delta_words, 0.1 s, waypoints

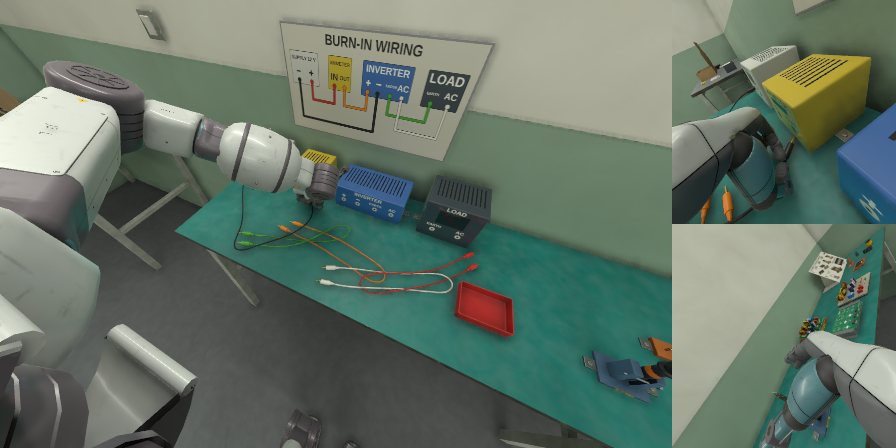R 590 321 -98, -2 19 98, 99 13 -1, 119, tips 21 -14 152, 30 130 154, 6 130 155. L -89 614 596, 11 98 15, 78 1 -62, 0, tips 24 -45 133, 28 -69 134, 8 -54 93. Base. Head 26 51. Camera 623, 0 77 63, 100 0 0

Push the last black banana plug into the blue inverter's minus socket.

R up 1 tipaway 0t500500500 L left 8 down 6 near 16 tipnear 1i498495504m501500500 B500500499 E496499
